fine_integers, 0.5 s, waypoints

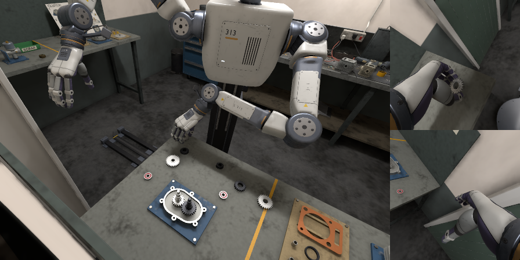R 389 -489 270, 0 0 -100, 100 0 0, 96, tips 15 -12 123, 21 106 124, 4 106 125, -13 107 122, -28 104 102. L 270 -171 53, 0 -1 -100, -58 82 0, 40, tips 15 -19 124, 21 -74 125, 4 -73 125, -12 -68 122, -28 -70 109. Base. Camera 843 -54 607, -74 -9 -66, -18 98 7
38865,-48927,27029,22209,22212,19,9600,1493,-1203,12307,2112,10564,12424,394,10632,12533,-1255,10668,12163,-2814,10436,10223,26967,-17060,5265,9526,-29894,63,3990,1500,-1854,12405,2057,-7351,12499,374,-7338,12503,-1221,-6826,12188,-2786,-6985,10910,0,0,0

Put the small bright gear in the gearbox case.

38916,-48891,27053,22209,22210,7,9600,1492,-1200,12307,2113,10562,12425,393,10631,12533,-1256,10665,12164,-2814,10434,10224,45073,-14124,10938,13121,-28516,20,2528,1597,-3444,12103,2030,-6392,12321,393,-6811,12378,-1224,-6821,12191,-2779,-6971,10908,-1,-6,-2
